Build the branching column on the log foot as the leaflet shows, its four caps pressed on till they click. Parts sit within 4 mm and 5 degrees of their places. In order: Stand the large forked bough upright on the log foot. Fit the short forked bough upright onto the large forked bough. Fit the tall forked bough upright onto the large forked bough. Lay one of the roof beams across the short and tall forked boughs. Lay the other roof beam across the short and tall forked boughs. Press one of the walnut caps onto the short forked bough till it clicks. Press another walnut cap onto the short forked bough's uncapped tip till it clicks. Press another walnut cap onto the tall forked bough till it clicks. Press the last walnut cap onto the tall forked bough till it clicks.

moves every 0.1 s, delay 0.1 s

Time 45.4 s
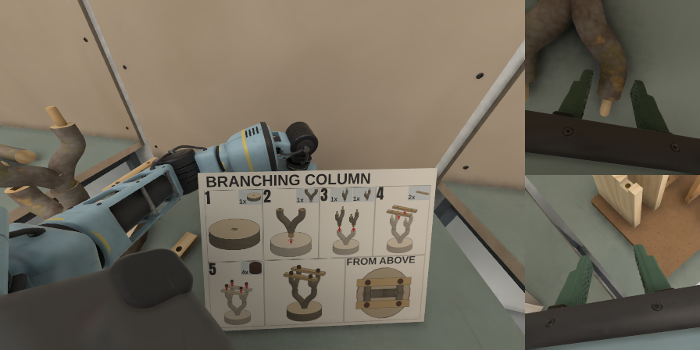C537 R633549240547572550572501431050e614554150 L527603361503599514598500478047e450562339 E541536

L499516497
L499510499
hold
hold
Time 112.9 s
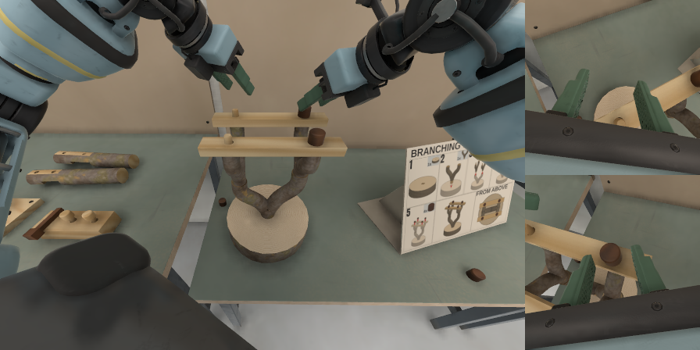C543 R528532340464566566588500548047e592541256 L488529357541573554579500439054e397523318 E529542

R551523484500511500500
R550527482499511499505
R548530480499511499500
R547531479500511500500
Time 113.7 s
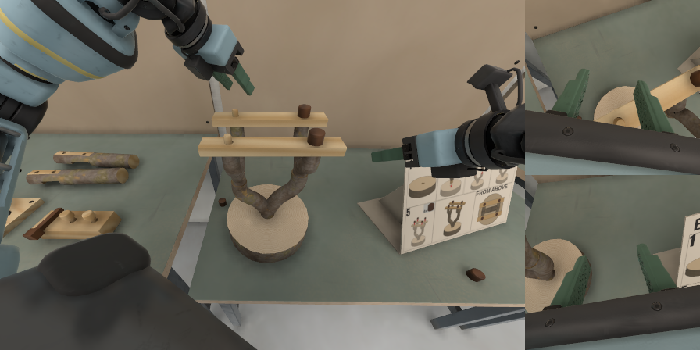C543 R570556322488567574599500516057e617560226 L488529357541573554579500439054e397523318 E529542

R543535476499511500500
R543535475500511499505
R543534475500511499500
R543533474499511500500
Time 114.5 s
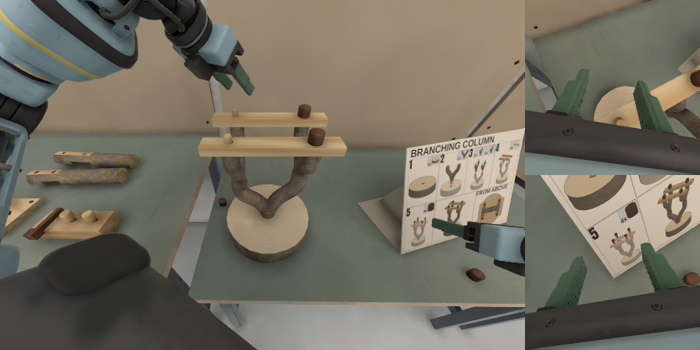C543 R608587300514567573598500482066e626570187 L488529357541573554579500439054e397524318 E529542

R542535474500511499500e500497464
R540533475500510500500e499496469
R538530477499510500500e499496475
R532524481499509500500
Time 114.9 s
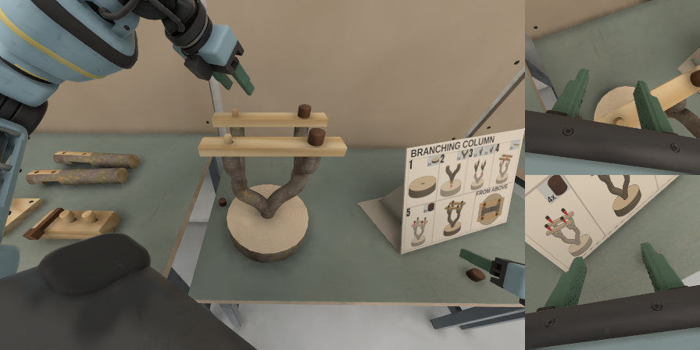C543 R626601289526567569594500466066e625568174 L488529357541573554579500439054e397523318 E529542

R523519485500506500500
R515513490500504499500
R507506495
hold
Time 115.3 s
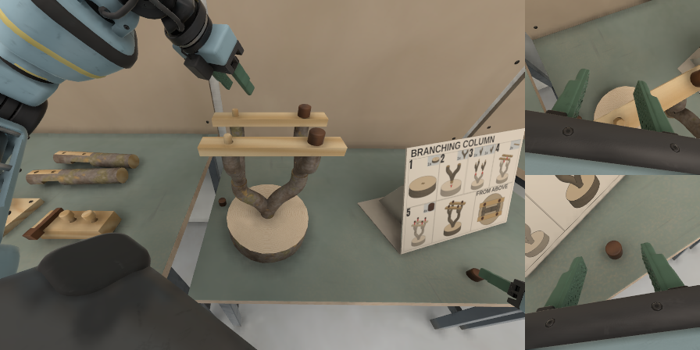C543 R635609283532567567591499458066e625567170 L488529357541573554579500439054e397523318 E529542

R500500500
hold
R501505505500500501483
R503514514501501501500
R504521519501501501475
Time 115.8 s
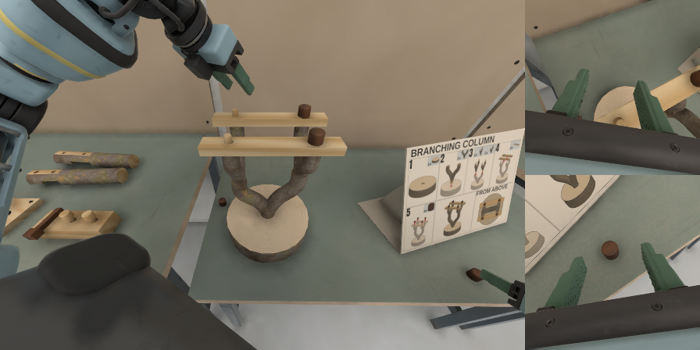C543 R635610285532568567591500457058e624570172 L488529357541573554579500439054e397523318 E529542

R503523516
R503521511
R502520506
R500516503
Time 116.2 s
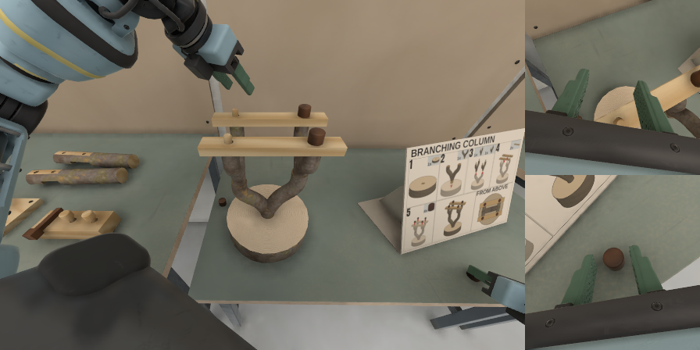C543 R637620291532567567590501457040e623577177 L488529357541573554579500439054e397523318 E529542

hold
R500502500
hold
R500500500500500500460
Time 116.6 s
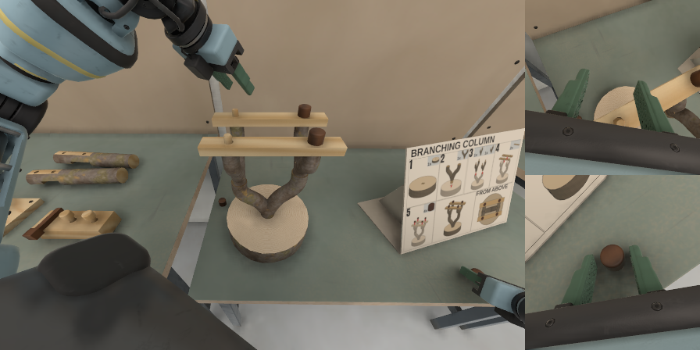C543 R637623291532567567590501457040e622578178 L488529357541573554579500439054e397523318 E529542

hold
hold
hold
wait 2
R496485501500499500500
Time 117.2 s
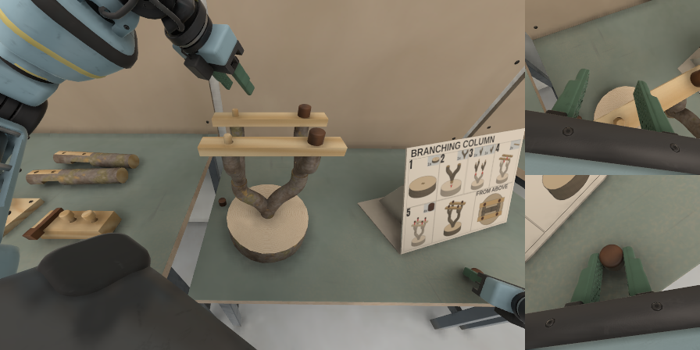C543 R637623291532567567590501457026e622578178 L488529357541573554579500439054e397523318 E529542

R489470501500497500500e506485498
R474465502500491500500
R458466504500486500500
R449466505500483500500
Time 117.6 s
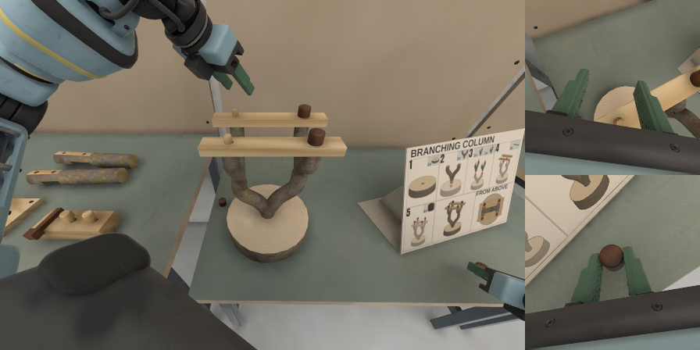C543 R628611292525567570594500466026e624572177 L488529357541573554579500439054e397524318 E529542

R448465504500482500500
R448465504500482501500
R447465504500482501500e504491514
R447464504500482500500
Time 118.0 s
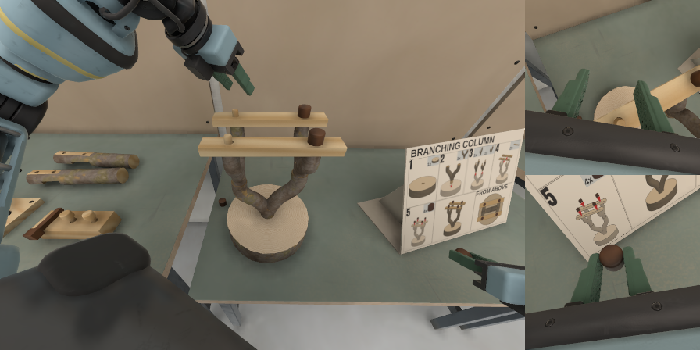C543 R606596294506567574600500491026e626569181 L488529357541573554579500439054e397524318 E529542

R447464504500482500500
R447465504500482501500
R447465504500483501500
R447464503500483500500
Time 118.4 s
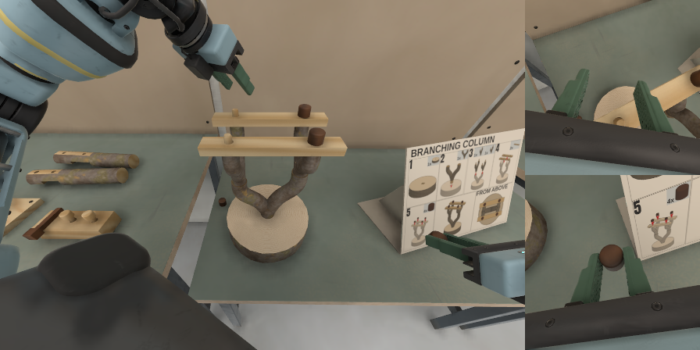C543 R582580295486567573598500519026e626567193 L488529357541573554579500439054e397523318 E529542

R447464503500482500500e496489540
R447465503500482500500e494486542
R447466503500482500500
R447466504500482501500
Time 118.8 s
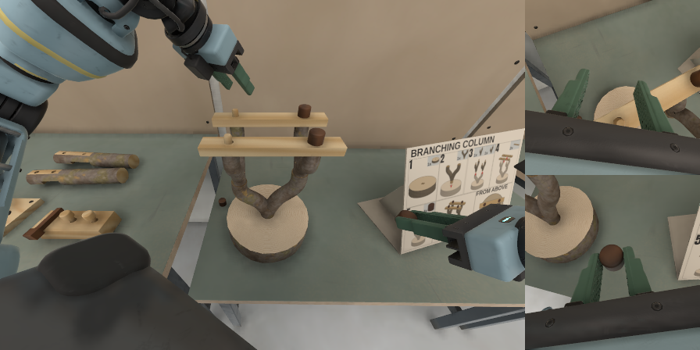C543 R559564297467567567590500544026e623562212 L488529357541573554579500439054e397523318 E529542

R448465504500483501500
R447466504500483500500
R447467505500482500500
R447468508500482500500
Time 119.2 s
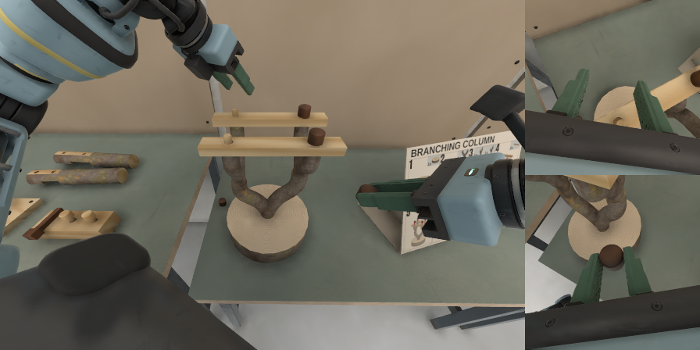C543 R535549298451567555575500566026e614554233 L488529357541573554579500439054e397523318 E529542

R447469510500482500500
R446472513501483501500
R446475516501483501500
R447478520500483500500
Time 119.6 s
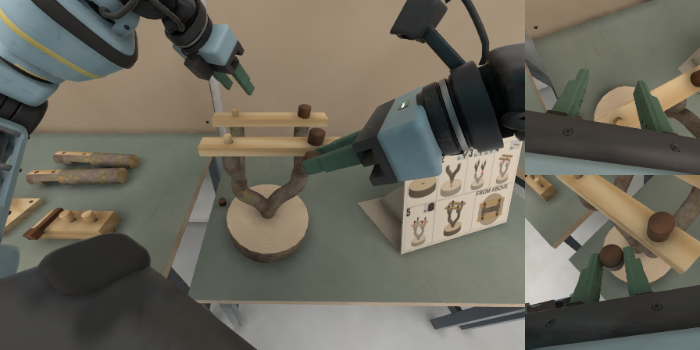C543 R512536303438567540554500584026e597544252 L488529357541573554579500439054e397523318 E529542

R449481523500483500500
R453484523501484500500
R460488521501487501500
R475499514501492501500
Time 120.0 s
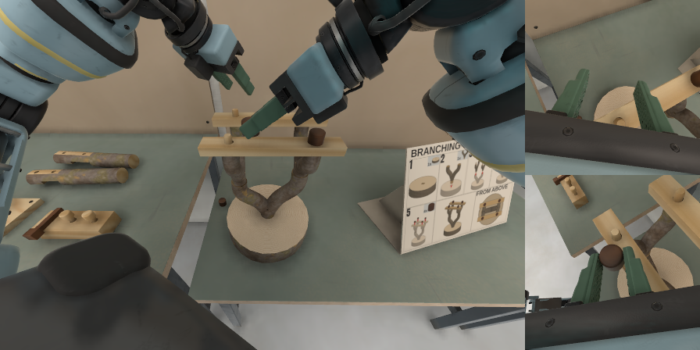C543 R490528313430568523531500595026e576536263 L488529357541573554579500439054e397523318 E529542

R489509507
R498509503500499500500
R500506501
hold
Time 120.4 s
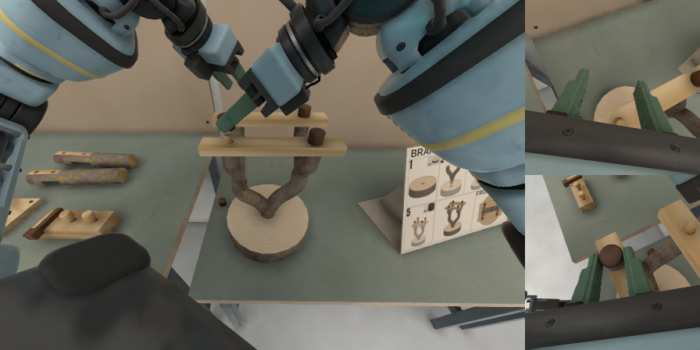C543 R485531316428567519525500597026e573538264 L488529357541573554579500439054e397523318 E529542

hold
hold
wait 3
R499502501
R498504502501500501500
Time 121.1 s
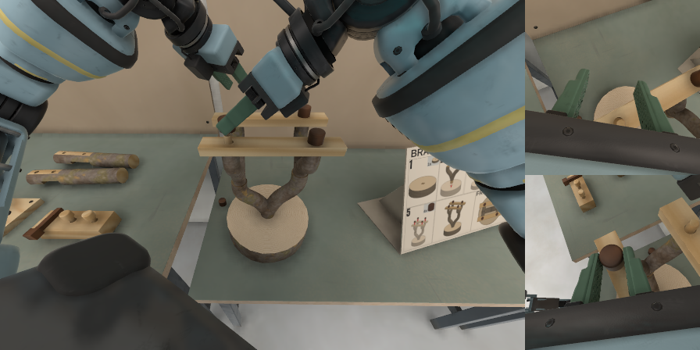C543 R485531316428567519526500597026e573538264 L488529357541573554579500439054e397523318 E529542

R498505502
R499505502
R500505501
R500506500
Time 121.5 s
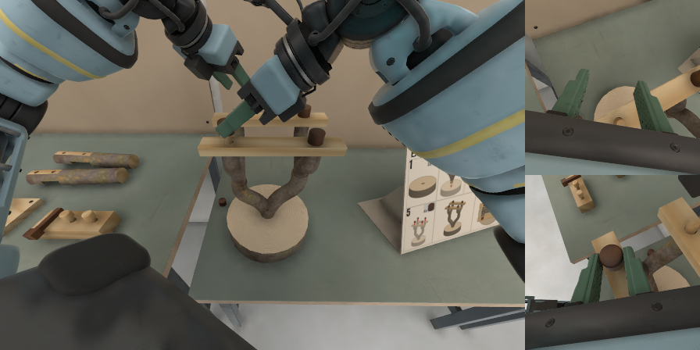C543 R485533317428566520526499597026e573540264 L488529357541573554579500439054e397523318 E529542

R500506500
R500505500
R500505500
R500505500
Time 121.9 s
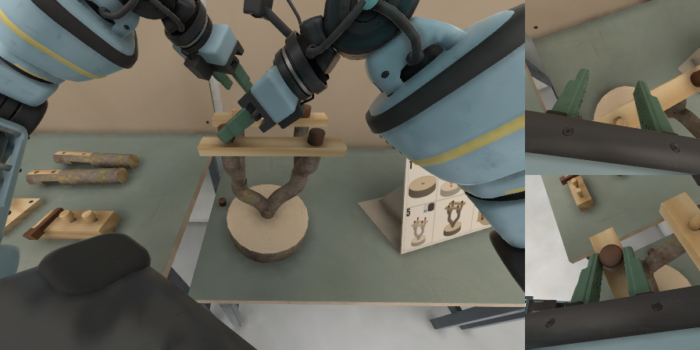C543 R485536317428566519526499597026e574542264 L488529357541573554579500439054e397523318 E529542

R500505500
R500504500
R500504500
R500505501
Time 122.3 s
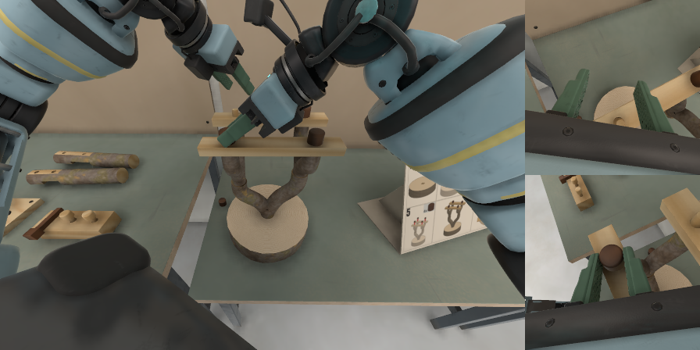C543 R484537317427566520526499597026e574543264 L488529357541573554579500439054e397523318 E529542

R501507501
R501508501
R500509502
R500510502
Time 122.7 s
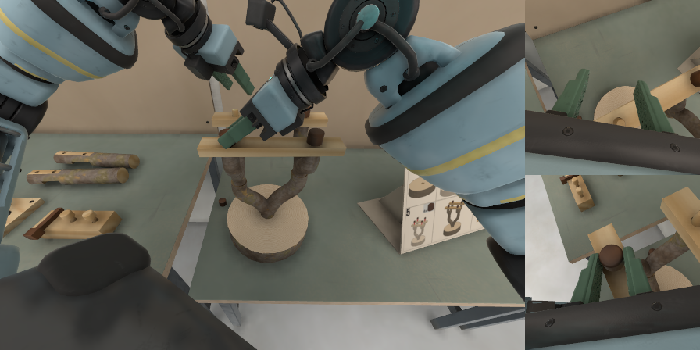C542 R485538317427565520525499597026e575544264 L488529357541573554579500439054e397523319 E529542

R500500502499500499500
R501500503
hold
hold
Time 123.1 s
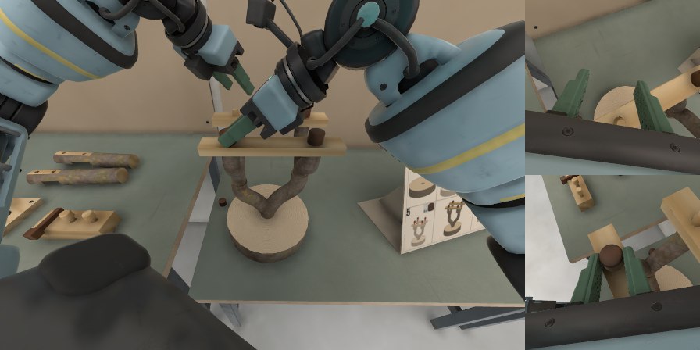C543 R485537317427565519525500597026e574543264 L488529357541573554579500439054e397523318 E529542

hold
hold
R500501501500500499518 L494501500501507501500
R501499501 L486502500501515502500
